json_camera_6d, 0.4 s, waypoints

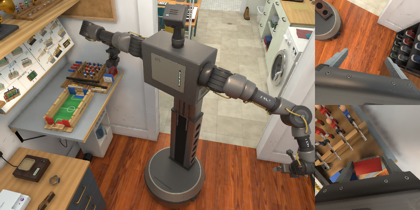R -381 -297 1845, -25 53 81, 60 -57 56, 82. L 739 375 1277, 14 35 93, 99 -1 -15, 110. Base. Camera 2074, -2 -72 -70
{"right": {"position": [-0.381, -0.297, 1.845], "rotation": [-0.758, -0.628, 0.179, 0.602, -0.566, 0.563], "gripper": 0.082}, "left": {"position": [0.739, 0.375, 1.277], "rotation": [0.046, -0.937, 0.347, 0.989, -0.007, -0.149], "gripper": 0.110}, "base": [0.000, 0.000, 0.000]}

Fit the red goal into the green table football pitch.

{"right": {"position": [-0.381, -0.297, 1.845], "rotation": [-0.758, -0.627, 0.178, 0.602, -0.567, 0.562], "gripper": 0.064}, "left": {"position": [0.739, 0.375, 1.276], "rotation": [0.046, -0.937, 0.346, 0.989, -0.007, -0.149], "gripper": 0.110}, "base": [0.000, 0.000, 0.000]}
